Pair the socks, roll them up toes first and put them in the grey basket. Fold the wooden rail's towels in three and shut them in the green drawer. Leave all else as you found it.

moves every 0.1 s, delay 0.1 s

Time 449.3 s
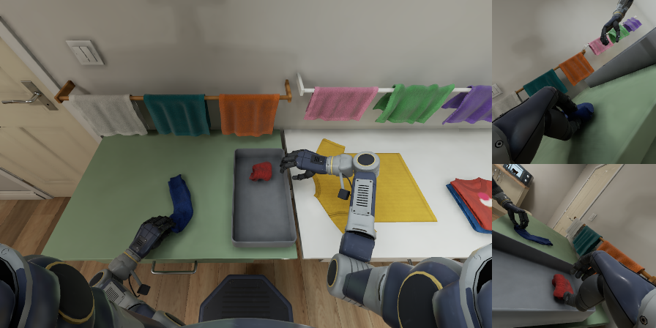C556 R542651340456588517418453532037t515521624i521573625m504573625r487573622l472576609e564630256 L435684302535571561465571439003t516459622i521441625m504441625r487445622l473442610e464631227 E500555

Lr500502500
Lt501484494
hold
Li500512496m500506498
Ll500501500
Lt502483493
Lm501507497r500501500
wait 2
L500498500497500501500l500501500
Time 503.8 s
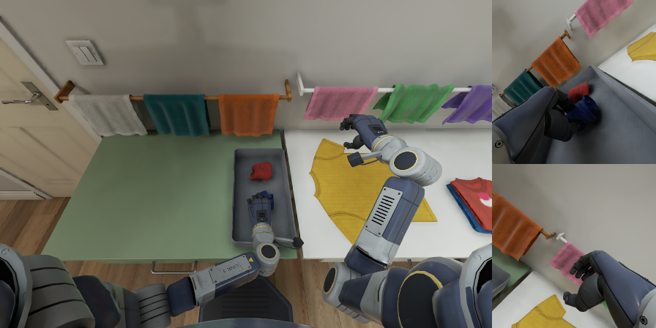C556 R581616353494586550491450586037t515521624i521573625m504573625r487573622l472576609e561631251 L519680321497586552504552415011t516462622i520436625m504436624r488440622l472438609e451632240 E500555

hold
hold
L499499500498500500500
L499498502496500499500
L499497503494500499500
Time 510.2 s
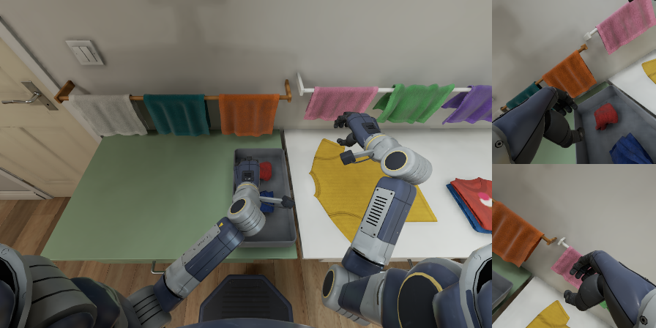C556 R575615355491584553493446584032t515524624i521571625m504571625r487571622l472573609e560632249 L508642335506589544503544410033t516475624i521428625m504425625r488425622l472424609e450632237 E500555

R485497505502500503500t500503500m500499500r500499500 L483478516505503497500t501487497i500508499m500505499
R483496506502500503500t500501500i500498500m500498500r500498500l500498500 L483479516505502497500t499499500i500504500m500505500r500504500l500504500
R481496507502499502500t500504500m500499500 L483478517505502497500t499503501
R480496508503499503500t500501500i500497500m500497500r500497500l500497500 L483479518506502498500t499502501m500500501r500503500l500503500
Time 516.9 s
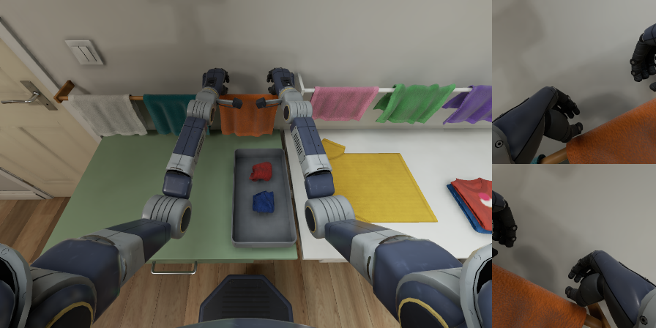C556 R526614415478568570500428569015t515532624i521562625m504562625r487563622l473565609e552615285 L484614414519568571501572430016t515469625i521438626m504438625r488437622l472435609e458615284 E500555

R499503493 L501502492
R500503493 L501503492
R500503493 L501504493
R500503493 L501505493
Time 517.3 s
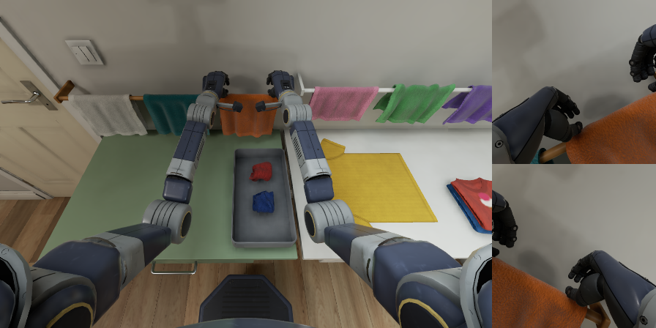C556 R526615413478567571499428569014t515532624i521562625m504562625r487563622l473565609e552617284 L484615412519568571501572431013t515466624i521438626m504438625r488437622l472435609e458616283 E500555

R500502493 L500505493t500505501
R499502492t500495501 L500504493
R499503492t500494501 L500504492t499509502
R500503493t500492502 L500504492t499511502
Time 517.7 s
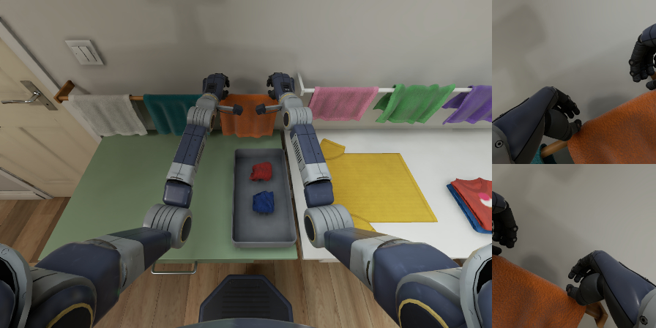C556 R526615410478567571500427569010t515537623i521562625m504562625r487563622l473565609e552619281 L484616409519568571501572431009t516462623i521438626m504438625r488437622l472435609e459618280 E500555

R500504493t499490502 L500504492t499513503
R500504492t499489502 L500505492t499515503
R499505492t499487503 L500506492t499516503
R499506493t499486503 L500506493t498517503
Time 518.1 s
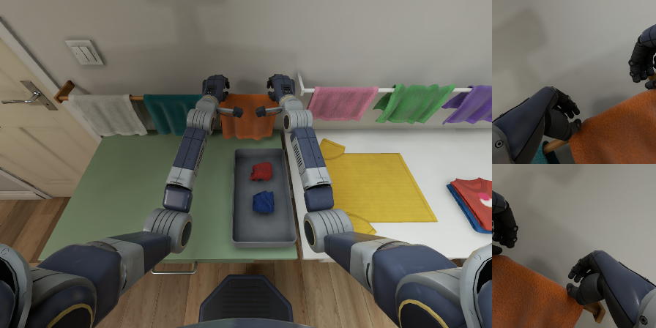C556 R526615407478567571500427569009t516538623i521562625m504562625r487563622l473565609e552620279 L484615407519567572501573431009t516462623i521438626m504438625r488437622l472435609e459620278 E500555

R499506493t498485503 L500506494499500500500t498518503
R500506494t498484503 L500506494t498519503
R500505494t498484503 L500507494t498519503
R500502497 L499506496t498514502
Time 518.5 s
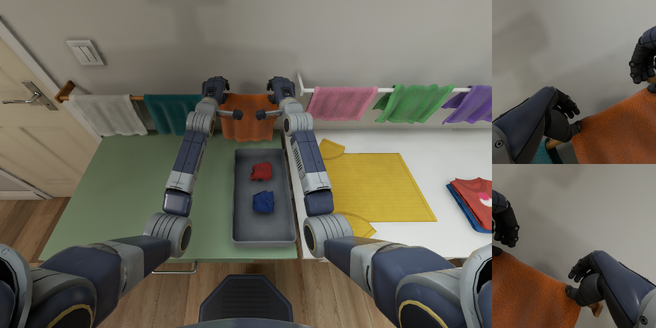C556 R526616405478568570500428569022t515525625i521562625m504562625r487563622l473565609e552622277 L484616404519568571501572431022t515475625i521438626m504438625r488437622l472435609e458622276 E500555

Rt500504499 Lt500496500
Rt501509499 Lt501489499
Rt501510499 Lt501488499
Lt501493499
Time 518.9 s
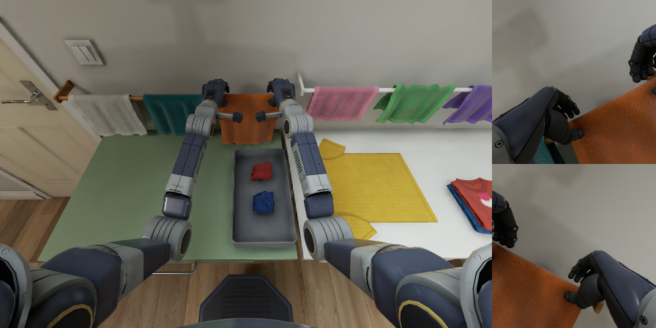C556 R526617404478568570500428569022t515525625i521562625m504562625r487563622l473565609e552622276 L484617403519568571501572431023t514476626i521438626m504438625r488437622l472435609e458622275 E500555

Rt500503499 Lt500496499
R500500499t500502499
hold
hold
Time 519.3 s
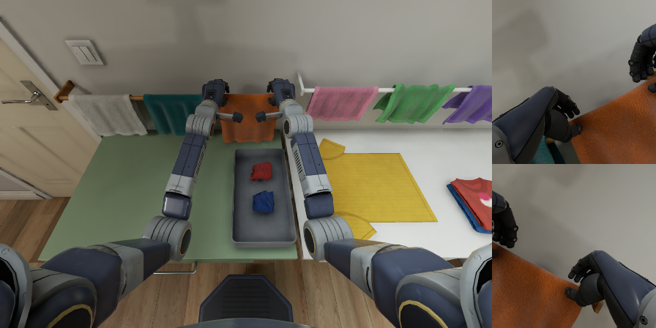C556 R526617404478568570500428569016t515531624i521562625m504562625r487563622l473565609e552622276 L484617403519568571501572431016t515469625i521438626m504438625r488437622l472435609e458622275 E500555

hold
hold
Lt500498500
Rt499501500
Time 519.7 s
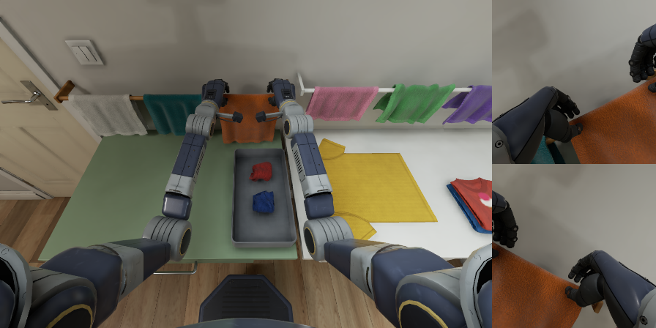C556 R526617404478568570500428569015t515531624i521562625m504562625r487563622l473565609e552622276 L484617403519568571501572431016t515469625i521438626m504438625r488437622l472435609e458622275 E500555

hold
Lt500498499
hold
hold
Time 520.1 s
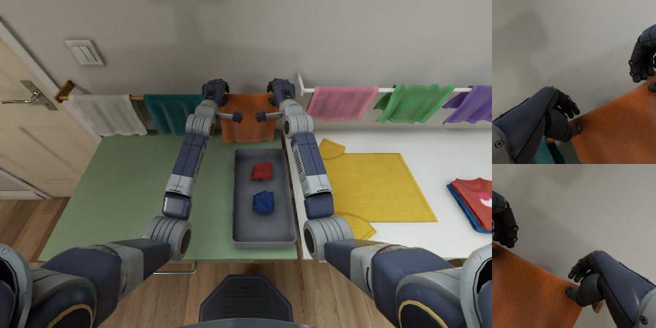C556 R526617404478568570500428569015t515532624i521562625m504562625r487563622l473565609e552622276 L484617403519568571501572431015t515468624i521438626m504438625r488437622l472435609e458622275 E500555

hold
hold
hold
hold
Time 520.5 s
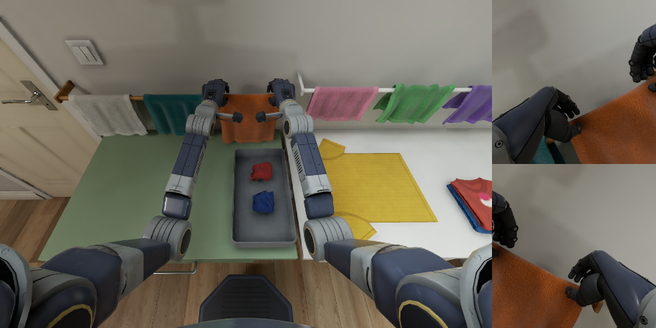C556 R526617404478568570500428569015t515532624i521562625m504562625r487563622l473565609e552622276 L484617403519568571501572431015t515468625i521438626m504438625r488437622l472435609e458622275 E500555

Lt500499500
Lt500499500
Lt500500501
Lt500500501
Rt501500500 Lt500500499
Ri500501500m500501500 Lt500500499
R500500498t500499500
R500500496t500499500r500501500l500501500
R501499495500499499500t500498500i500501500m500501500r500502500l500502500
R501499494r500501500l500501500
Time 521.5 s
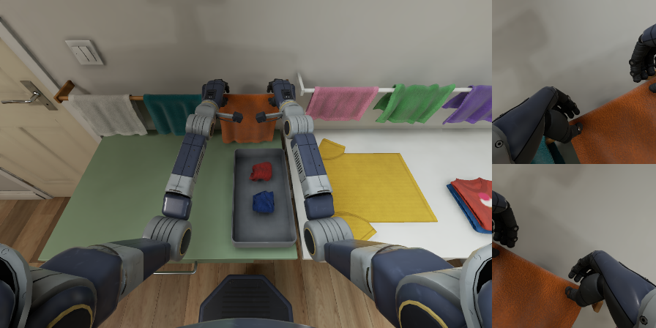C556 R526617403478568570499428569017t515531624i521563625m504563625r487563622l473565609e553622275 L484617403519568571501572431016t515469624i521438626m504438625r488437622l472435609e458622275 E500555

R501499494t500498500i500502500m500502500r500502500l500502500
Rm500501500r500501500l500501500
R500497498 Lt500500501
R500494499
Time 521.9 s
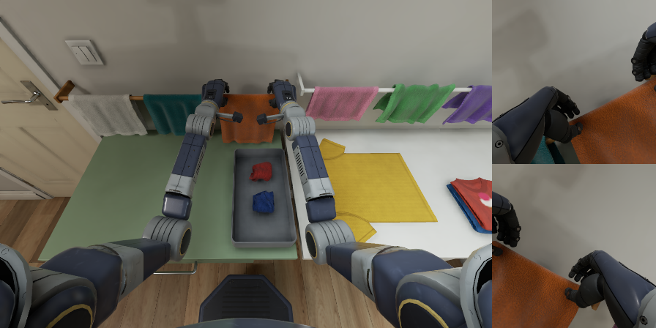C556 R526617402478568570498428569021t515529624i521565625m504565625r487565622l473567609e553623274 L484617403519568571501572431016t515469624i521438626m504438625r488437622l472435609e458622275 E500555

R500492500
R500491501 Lt500499500
R500493502
R500496502
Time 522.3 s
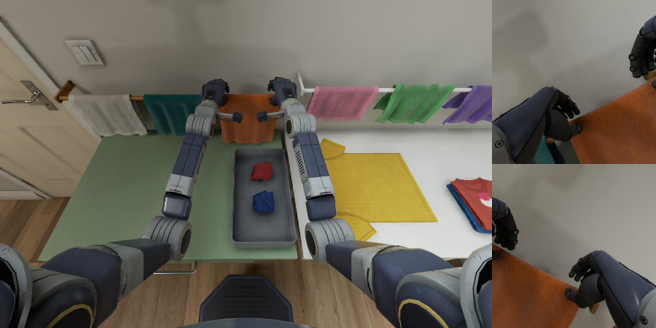C556 R526613402478568570498428569021t515529624i521565625m504565625r487565622l473567609e553622276 L484617403519568571501572431016t515469625i521438626m504438625r488437622l472435609e458622275 E500555

R500500503
R500502504
R500504503
R500504500 Lt500499499
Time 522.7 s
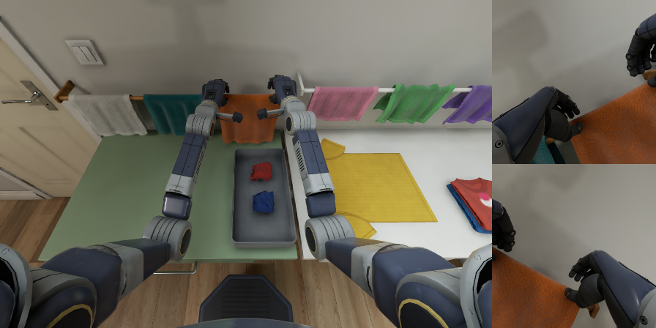C556 R526614404478568570498428569021t515529624i521565625m504565625r487565622l473567609e553621277 L484617403519568571501572431016t515469625i521438626m504438625r488437622l472435609e458622275 E500555

R500504498
R500505497
R500504497
R500503498
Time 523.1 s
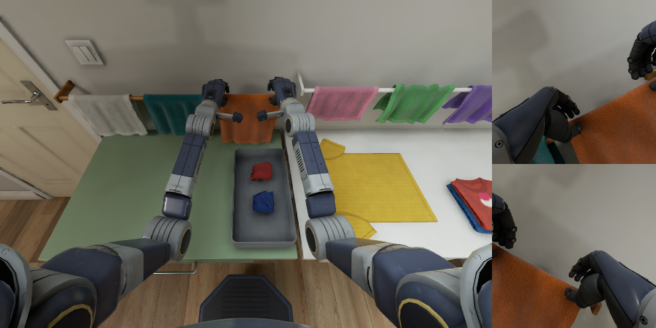C556 R526616404478568570498428569021t515529624i521565625m504565625r487565622l473567609e553622276 L484617403519568571501572431015t515468624i521438626m504438625r488437622l472435609e458622275 E500555

hold
hold
hold
hold
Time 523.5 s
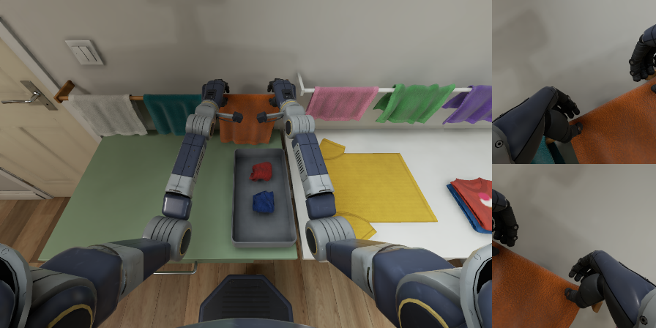C556 R526617404478568570498428569021t515529624i521565625m504565625r487565622l473567609e553622276 L484617403519568571501572431015t515468624i521438626m504438625r488437622l472435609e458622275 E500555

R500499498499500500500t500499500i500501500m500501500r500501500l500501500 L500498498t500501500i500498500m500499500r500499500l500499500
R500499498498500500500t500498500i500502500m500502500r500502500l500502500 L500498497499500500500t500504501i500496500m500496500r500496500l500497500
R499498497498500500500r500502500l500502500 L499498497497501500500
R499497497497500500500t500497500i500503500m500503500r500503500l500503500 L499497497497501500500t500504500i500497500m500497500r500497500l500497500
R500498497496500500500 L499497497496500500500t500504500i500496500m500497500r500497500l500496500
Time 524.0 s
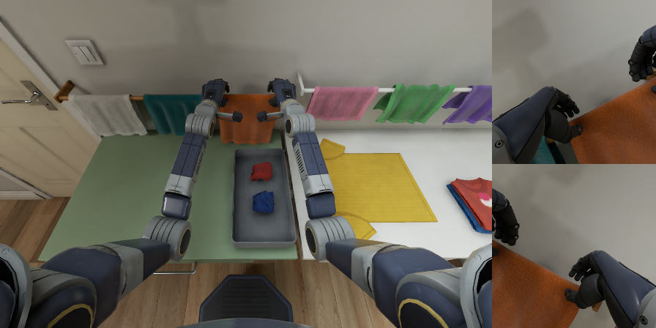C556 R526617403478569569498429571024t515527624i521566625m504566625r487567622l473569609e553622276 L484617403519569569501571429021t515471625i521435626m504434625r488434622l472433609e458622275 E500555

R500498498496500500500t500497500i500503500m500503500r500503500l500503500 L500499497495500499500t500502500i500498500l500497500
R500499499493500500500 L500499499494500499500t500503500i500497500m500497500r500497500l500497500
R500500501491500500500t500498500i500502500m500502500r500502500l500502500 L500500501491500500500t500503500i500497500m500497500r500497500l500497500
R500502502490500500500 L500502503490500500500
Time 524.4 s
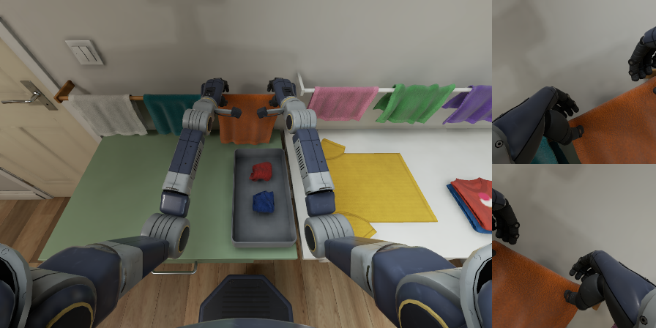C556 R526617403478576561498437578031t515524624i521570625m504570625r487570622l473572609e552620279 L484617402520575563501564423029t515475625i521431626m504431625r488430622l472429609e457620278 E500555

R499503503489500500500t500498500i500502500m500502500r500502500l500502500 L500504503490500500500t500503500i500498500m500498500r500498500l501498500
R499505503489500500500 L500505503489500500500
R500505503490500500500 L500504503489500500500r500499500l500499500
R500505503490500500500 L499504503490500500500
